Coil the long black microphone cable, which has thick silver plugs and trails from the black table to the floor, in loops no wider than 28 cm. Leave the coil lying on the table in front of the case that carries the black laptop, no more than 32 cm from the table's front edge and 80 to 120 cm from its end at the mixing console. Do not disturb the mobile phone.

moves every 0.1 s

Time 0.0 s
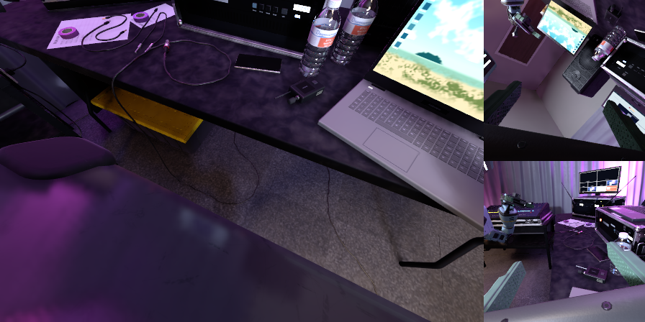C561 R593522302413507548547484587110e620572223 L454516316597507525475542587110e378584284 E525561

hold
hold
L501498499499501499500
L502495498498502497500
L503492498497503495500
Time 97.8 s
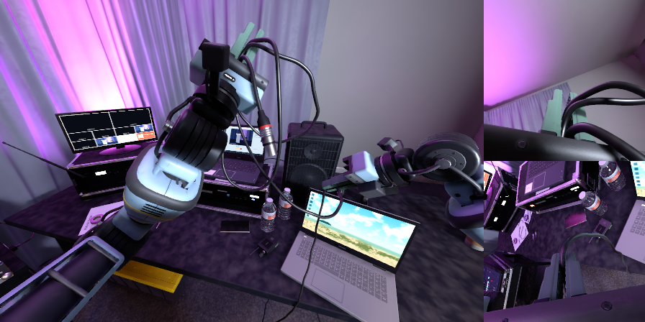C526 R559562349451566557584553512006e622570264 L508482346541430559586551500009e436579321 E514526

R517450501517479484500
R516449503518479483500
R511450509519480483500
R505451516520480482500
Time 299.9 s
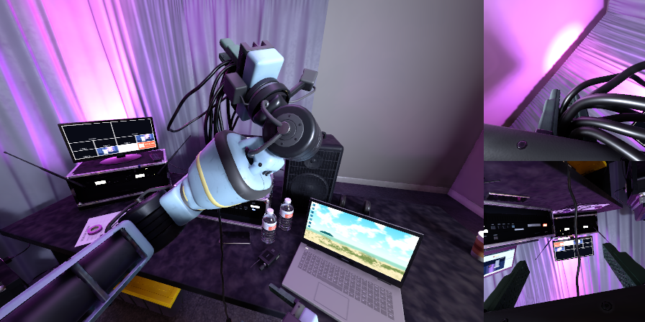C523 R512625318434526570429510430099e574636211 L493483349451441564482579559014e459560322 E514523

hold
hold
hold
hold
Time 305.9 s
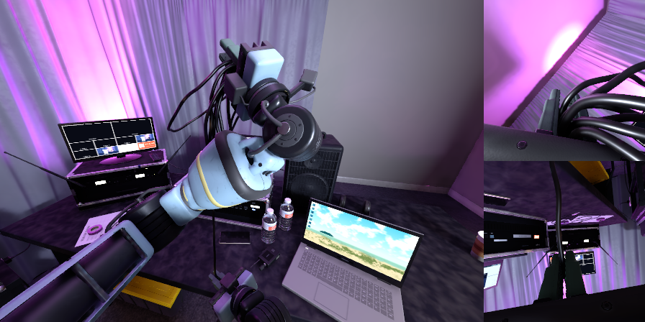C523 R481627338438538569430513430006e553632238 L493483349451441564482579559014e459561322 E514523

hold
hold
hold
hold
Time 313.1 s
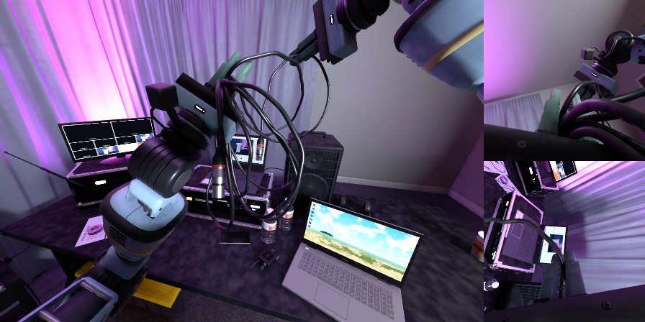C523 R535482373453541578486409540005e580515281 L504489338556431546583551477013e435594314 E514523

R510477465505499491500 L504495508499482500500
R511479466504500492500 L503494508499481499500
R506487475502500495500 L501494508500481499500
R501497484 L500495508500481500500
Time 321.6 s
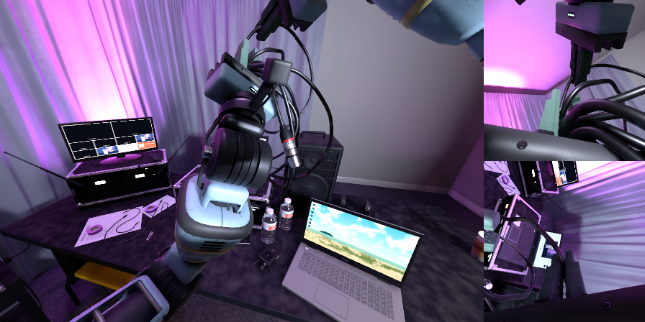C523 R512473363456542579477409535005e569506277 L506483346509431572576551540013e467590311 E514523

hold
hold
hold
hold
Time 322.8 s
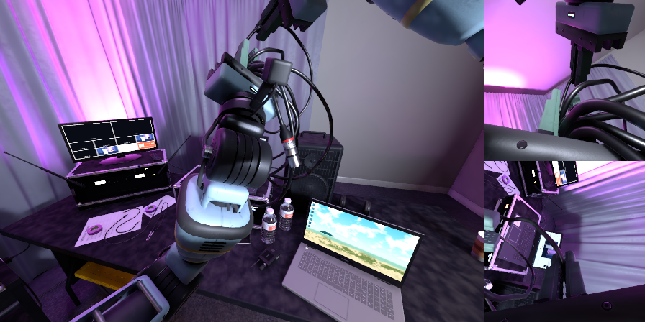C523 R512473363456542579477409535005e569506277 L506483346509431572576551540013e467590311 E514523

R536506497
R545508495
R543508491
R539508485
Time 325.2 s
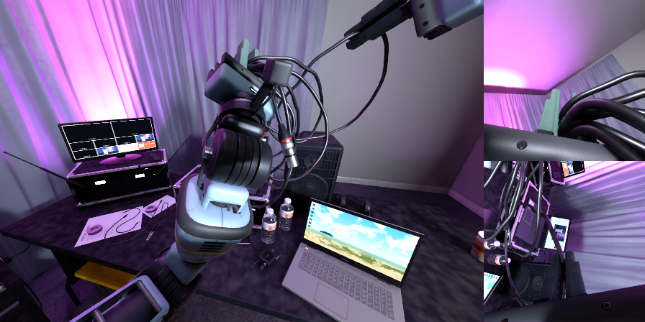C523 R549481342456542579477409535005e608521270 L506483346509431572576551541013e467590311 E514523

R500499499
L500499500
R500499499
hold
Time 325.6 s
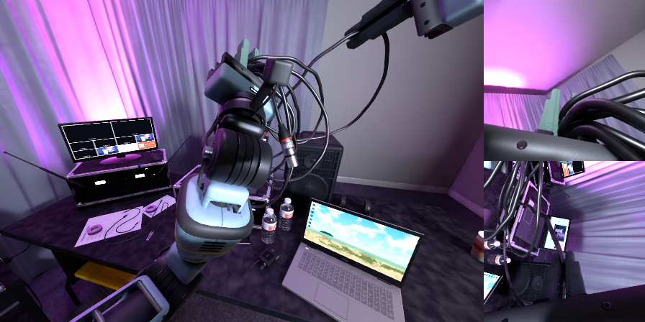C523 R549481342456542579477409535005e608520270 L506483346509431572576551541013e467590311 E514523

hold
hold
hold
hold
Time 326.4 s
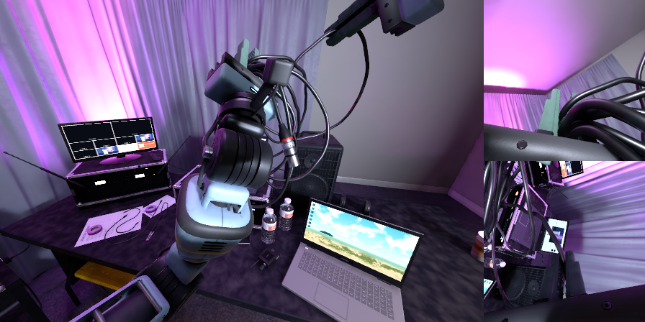C523 R542478351456543579477410536005e598516274 L506483346508431572576551541013e467590311 E514523

R473491523 L500499499
R471493515
R469495511
R468495509
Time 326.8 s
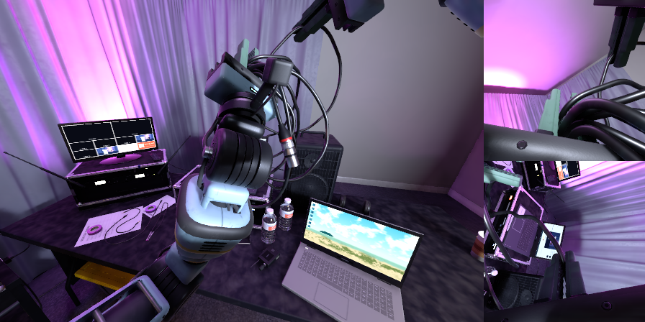C523 R529474359456542579477409535005e584510277 L506483346509431572576551541013e467590311 E514523

R468496509
R470496508 L500499500
R481498504
hold
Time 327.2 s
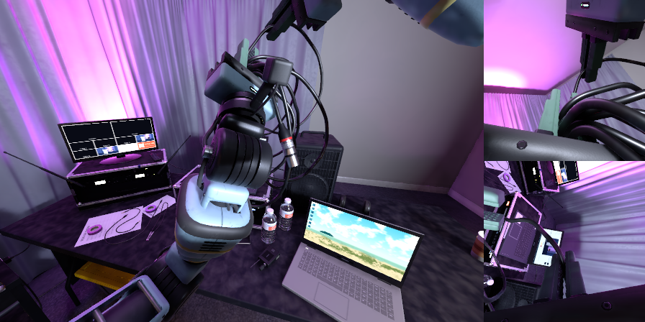C523 R517473362456542579477409535006e573507277 L506483346508431572576551541013e467590311 E514523

hold
hold
hold
hold
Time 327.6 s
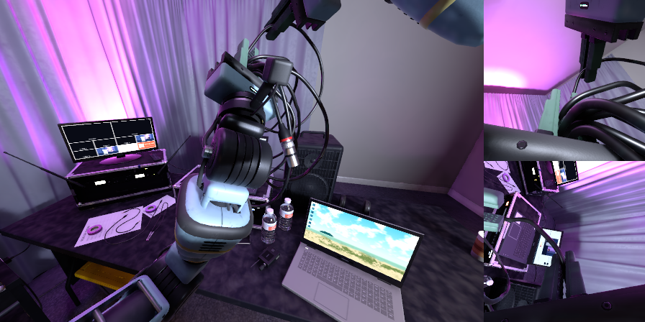C523 R517473362456542579477409535006e573507277 L506483346509431572576551541013e467590311 E514523

hold
hold
hold
hold
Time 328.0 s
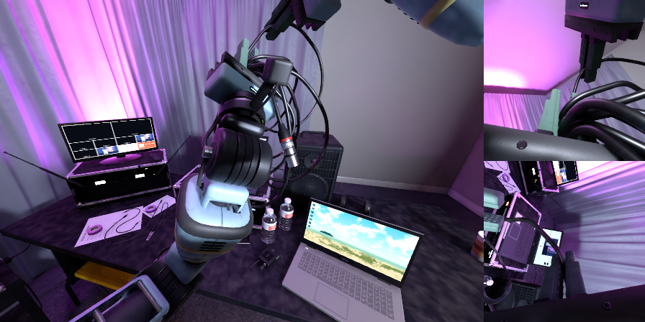C523 R517473362456542579477409535006e573507277 L506483346509431572576551541013e467590311 E514523

hold
hold
hold
hold
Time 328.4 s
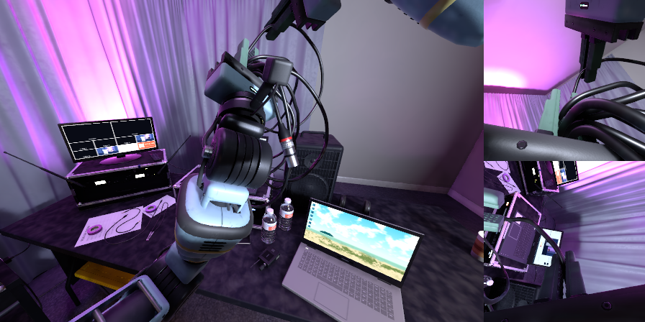C523 R517473362456542579477409535006e573507277 L506483346509431572576551541013e467590311 E514523

hold
hold
hold
hold
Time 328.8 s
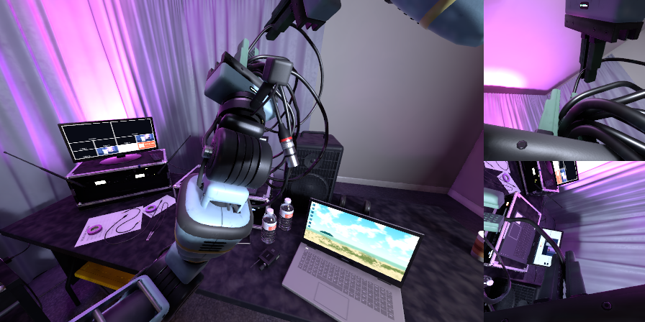C523 R517473362456542579477409535006e573507277 L506483346509431572576551541013e467590311 E514523

hold
R500500491
R500500482 L500499500500500500540
R501499484 L500499499500500500540
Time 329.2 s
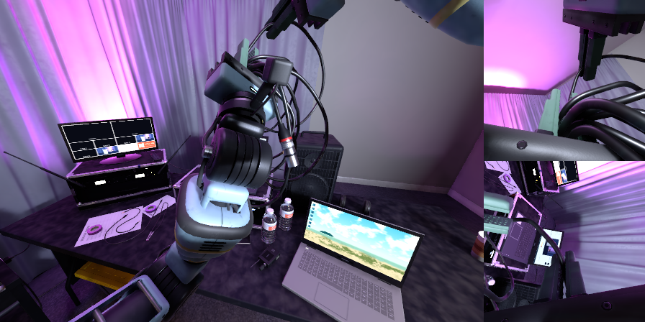C523 R517473359456542580477409535006e576508277 L506483346509431571576551541013e467590311 E514523

R500499488 L500499499500500499540
R498500483 L500500501500500499533
R496500474 L500500501
R497500469
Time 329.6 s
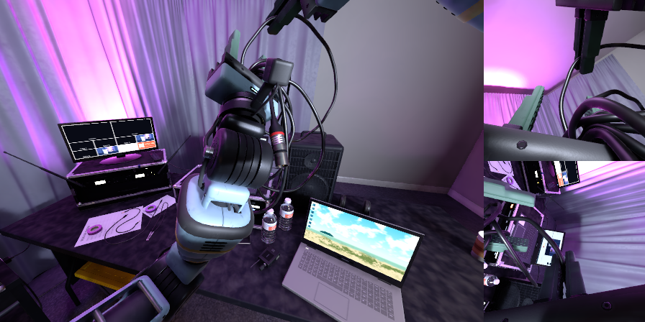C523 R516473351456542580477409535006e581508276 L506483346508430571576551541060e467590311 E514523

R497501469500500499500
R498509477501503498500
R500518487502507496500e510506501
R502525495503509495500
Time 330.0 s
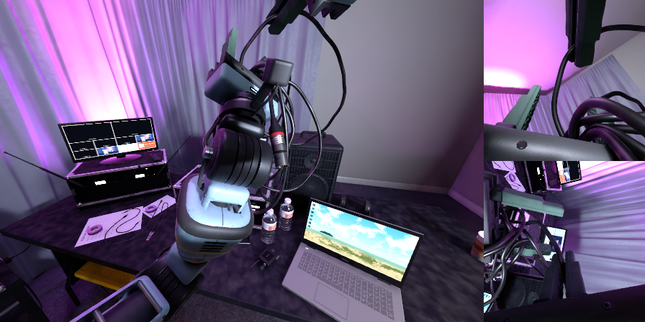C523 R515477340462541583476409534005e587509275 L506483346508430571576551541062e467590311 E514523

R502527498503510495500
R501516498502506497500
hold
hold
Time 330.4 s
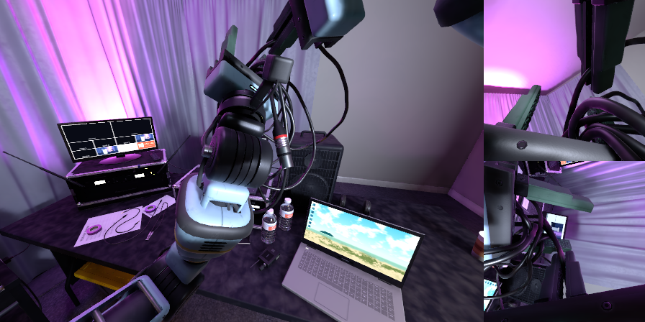C523 R516484339471540587475409534005e589510275 L505482345508430571576551541062e467590311 E514523

R500500500500500499500 L500500501499500500460
L500500501499500500460
R500499499500500500500 L500499500500500500460
L500499499500500500460
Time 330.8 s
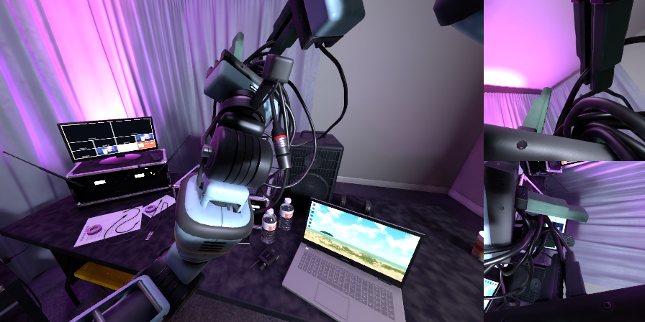C523 R516484339472541587474410534005e589510274 L506483346508431572576551541028e467590311 E514523

L500499500500500500472
hold
hold
hold
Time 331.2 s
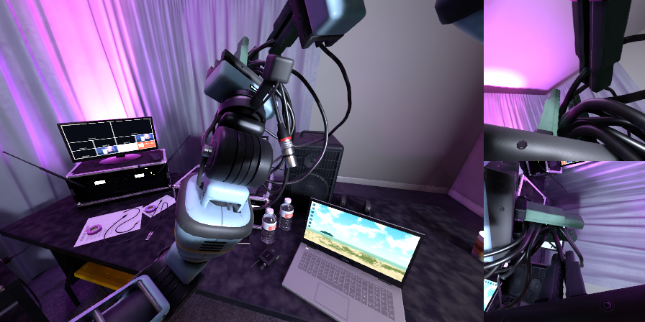C523 R516484339471541587474409534005e589510274 L506483346508431572576551541014e467590311 E514523

hold
hold
hold
hold
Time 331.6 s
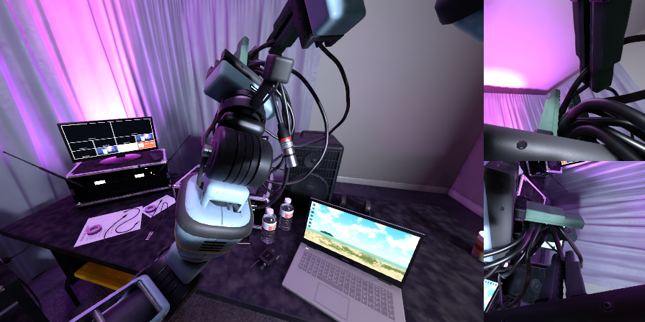C523 R516484339471541587474409534005e589510274 L506483346508431572576551541014e467590311 E514523

hold
hold
hold
hold
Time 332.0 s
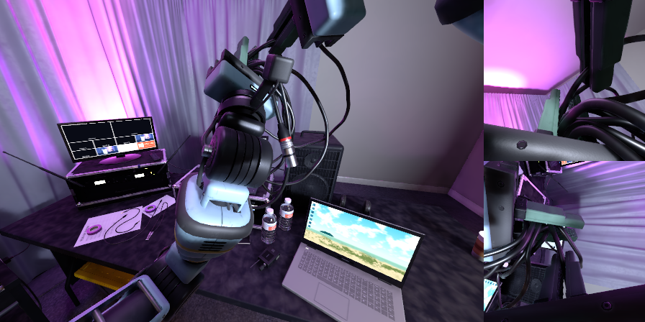C523 R516484339471541587474410534005e589510274 L506483346508431572576551541014e467590311 E514523

hold
R500500500500500500525
hold
hold
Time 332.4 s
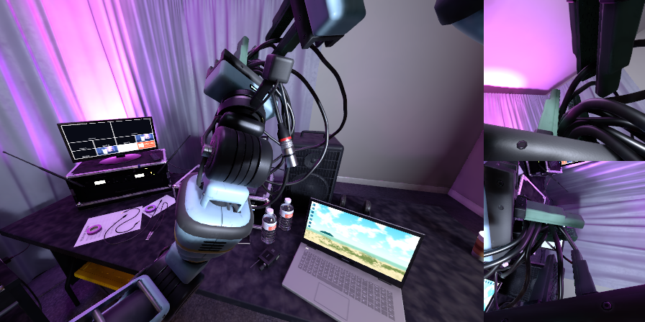C523 R516484339471541587475410534027e589510274 L506483346509431572576551541014e467590311 E514523

hold
R500500499
R505495488499494501500
R511490475497487502505
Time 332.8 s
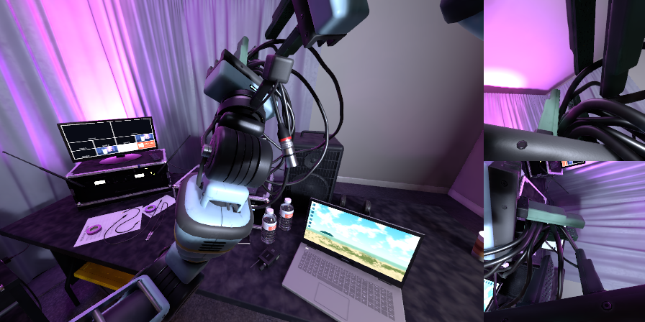C523 R517483337468541585474410534030e591511274 L505483346508431572576551541014e468590311 E514523

R519488475494484501500
R524490483492483500509 L501500499500501500500
R527494495491484498500 L499511504500505499500e488509496
R530498504490484497503 L499525510500510499500
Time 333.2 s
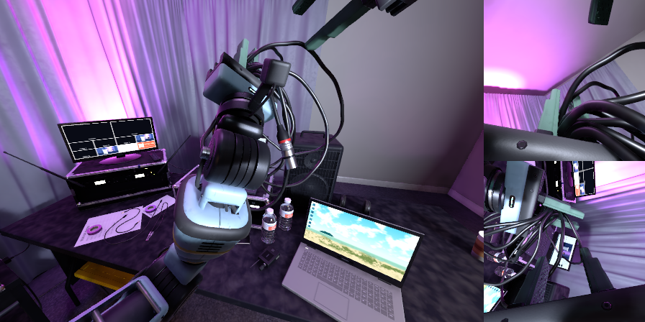C523 R527479330449550570465413536043e597513272 L506485347511431571577551538014e465592311 E514523

R525504510491486496500 L499532513500513500500
R519514515493489496503 L499535513500513500500
R514516515495490496500 L499532511500513500500
R512518516496491496503 L500532511500514500500
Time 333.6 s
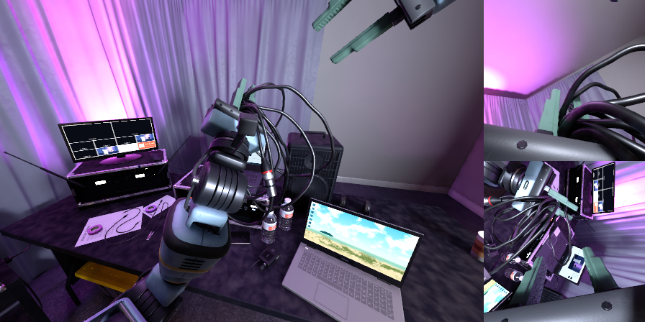C523 R536484336440560553454420538049e597515274 L505500352524431568583551523014e454604306 E514523

R511520516496491495500 L500533511500514500500
R511520517496491495503 L500533511500513500500
R512519517496492496500 L499522508500509500500
R511519516496492496500
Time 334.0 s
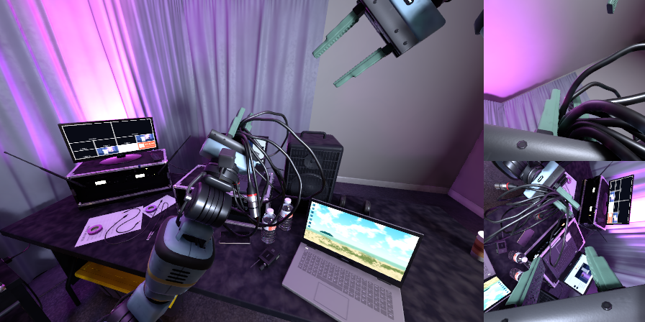C523 R541493343438567541444426536055e594517276 L505513356536430562586551508014e445613300 E514523

R508513510497494497500
hold
hold
hold
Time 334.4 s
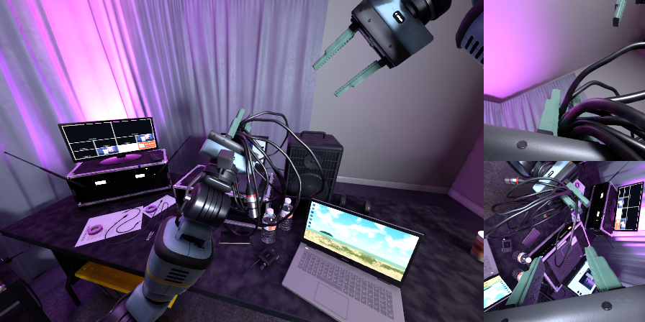C523 R543496346438569536440428534055e591516278 L505513356536430562586551508014e445613300 E514523

hold
hold
hold
R500500500
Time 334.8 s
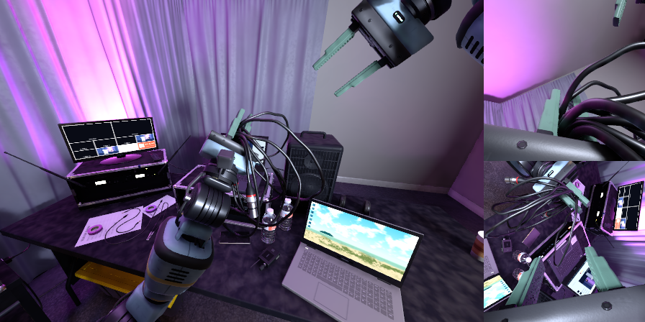C523 R543496346438569536440428535055e591516277 L505513357536430562586551508014e445613300 E514523

hold
hold
hold
hold
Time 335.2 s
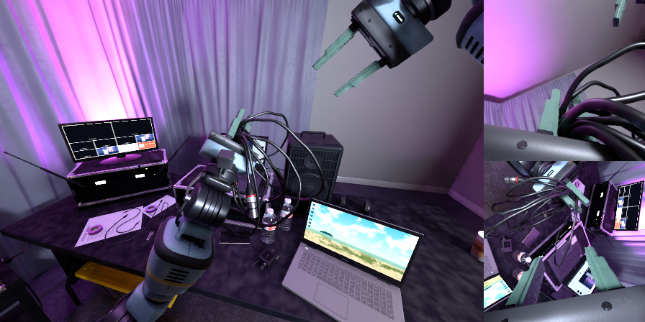C523 R543496346438569536440428535055e591516277 L505513357536430562586551508014e445613300 E514523

R493503505493508511489 L502499500499508500500
R486507511486516523478 L503499501499515500500
R484510514483519527500 L504500502500517500500
R485509513483519527488 L504500501500518500500
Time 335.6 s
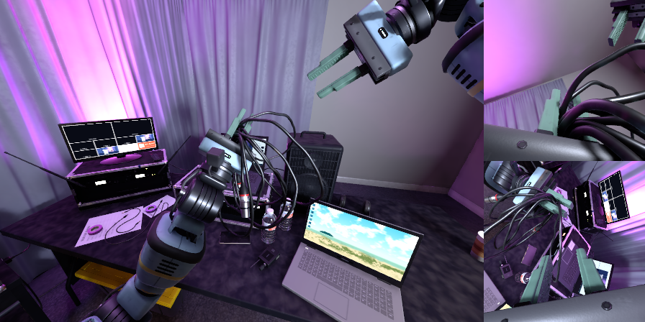C523 R539499350428557539469423556033e595525280 L507514357546431556586551493014e438611302 E514523

R485507512483518527500 L503499499500518500500
R485507513483518527489 L503499499500518500500
R486508514483519527500e507533505 L503500500500518500500
R487509515483519527489 L503500500500516501500
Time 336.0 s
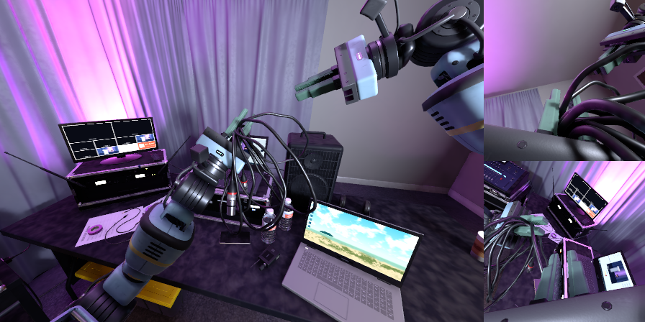C523 R532502356421536549518438576011e599539282 L508513357558430541581551471014e429606305 E514523

R487509515483519527500 L502499500500510501500
R488510513485517525500
R494522508490511515500
R501534503
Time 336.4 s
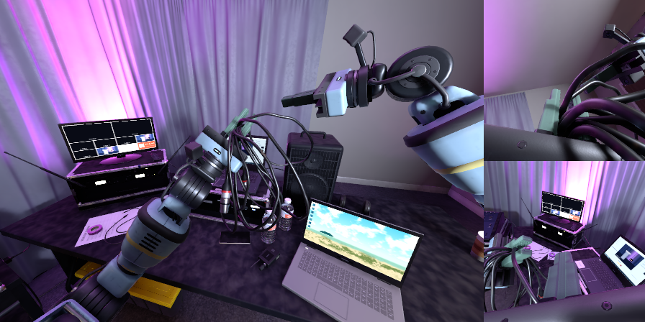C523 R528509362424521561553466578000e602550282 L508513357562431536578551464014e426603307 E514523

R505540502
R506540502
R504539500
R502539497
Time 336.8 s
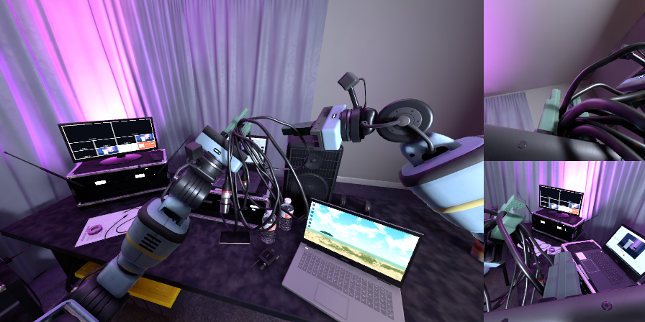C523 R530526362424521562554467577000e606563279 L508513357562431536578551464014e426603307 E514523

R498538493
R494537489500500501500
R492536486
R491535485
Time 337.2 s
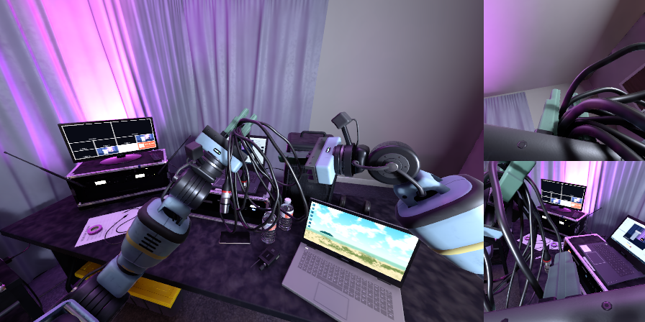C523 R528543358424520562554467577000e610574274 L508513357562431536578551464014e426603307 E514523

R486531482
R482529480 L500500500499500500520
R479526478
R477524477
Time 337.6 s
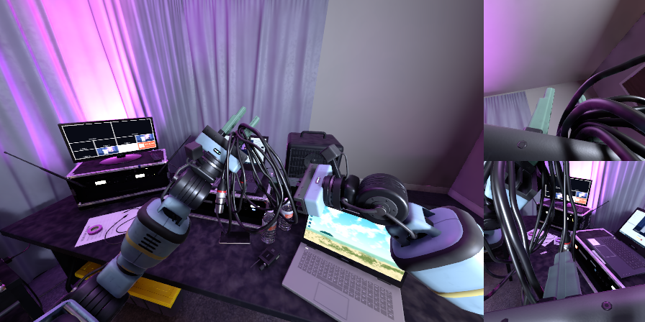C523 R520556349424520562554467577000e611583269 L508514357562431537578551464034e426604307 E514523

R475519477 L500499500
R475515479
R484509487
R494503495
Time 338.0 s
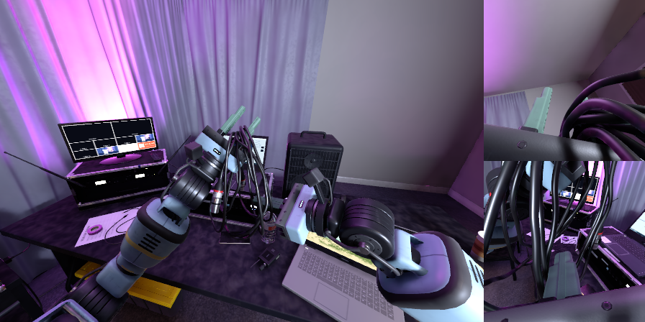C523 R511563341424520562554467577000e607590269 L508514357562431536578551464034e426603307 E514523

hold
L501499500500500499466
hold
hold
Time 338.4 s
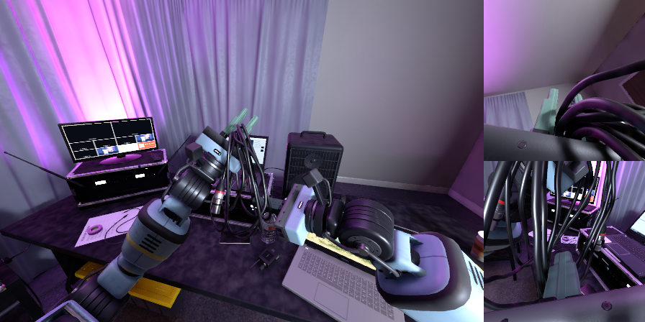C523 R510563341424520561554467578000e607590269 L508514357562430536578551464015e426604306 E514523

hold
hold
hold
hold
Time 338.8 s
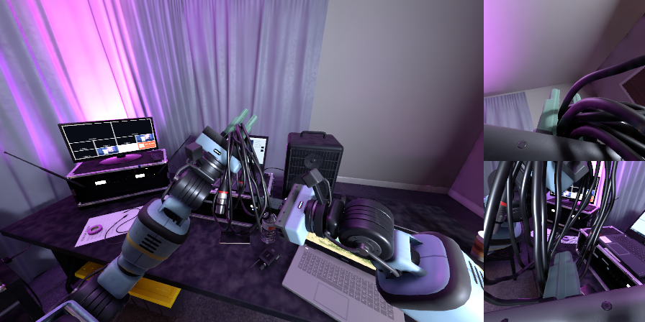C523 R510563341424521561554467578000e607590269 L508514357562430536578551464015e426604306 E514523

hold
hold
hold
hold
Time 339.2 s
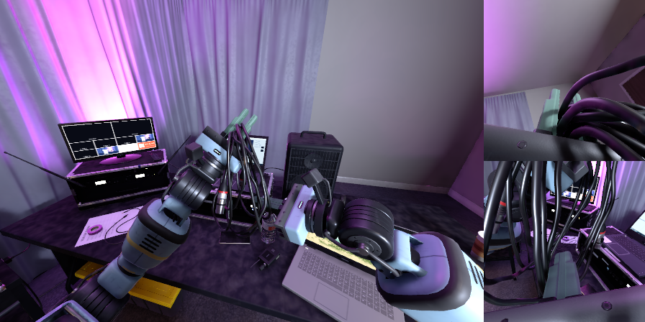C523 R510563341424521561554467578000e607590269 L508514357562430536578551464015e426604306 E514523

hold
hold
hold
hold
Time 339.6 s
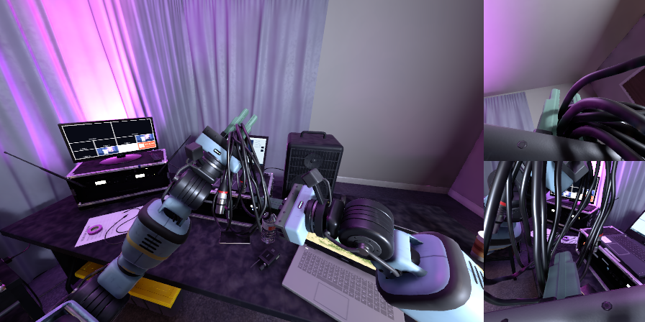C523 R510563341424521561554467578000e607590269 L508514357562430536578551464015e426604306 E514523

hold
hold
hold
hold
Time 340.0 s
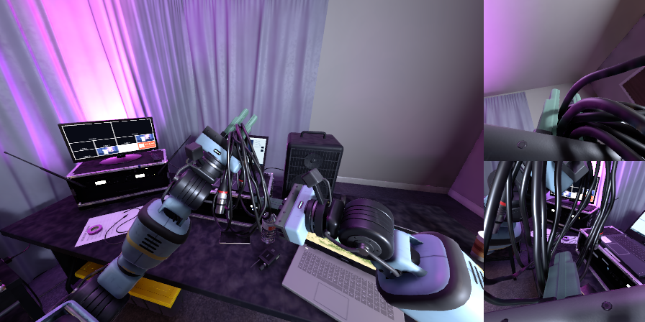C523 R510563341424521561554467578000e607590269 L508514357562430536578551464015e426604306 E514523

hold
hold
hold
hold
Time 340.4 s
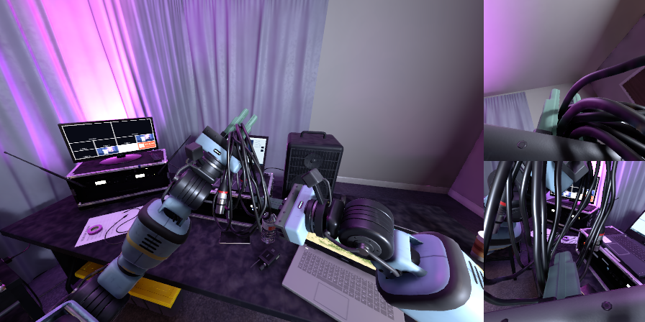C523 R510563341424521561554467578000e607590269 L508514357562430536578551464015e426604306 E514523

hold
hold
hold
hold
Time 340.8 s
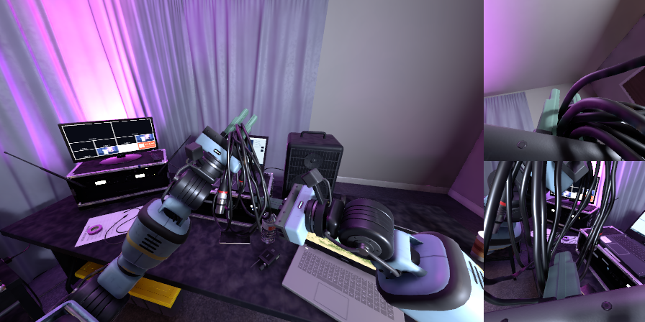C523 R510563341424521561554467578000e607590269 L508514357562430536578551464015e426604306 E514523

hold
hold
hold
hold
